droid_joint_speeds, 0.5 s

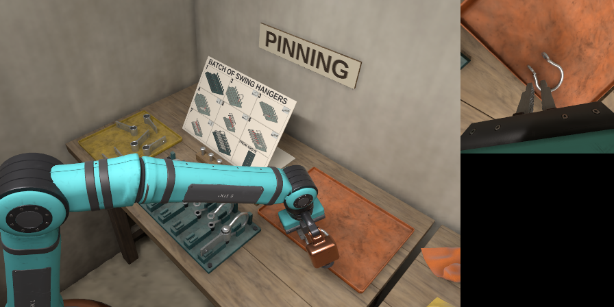R joints 17 11 99 3 54 89, 785 -206 51, 28 -4 -96, 92 -29 28, 15. Base. Camera 258 -609 900, 42 62 -66, 83 -56 0

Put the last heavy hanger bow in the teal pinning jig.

[-0.01, 0.00, 0.00, 0.00, 0.00, 0.01, 0.87, 0.000, 0.000, 0.000]
